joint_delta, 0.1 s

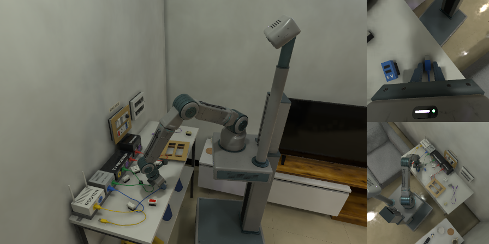R joints -39 57 -8 95 2 52 165, 449 227 15, -28 -29 -91, -72 69 1, 26. Torso joints 579. Camera 262 1116 961, 7 -86 -51, -100 -9 1

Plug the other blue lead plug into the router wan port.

R500500501499499501501495
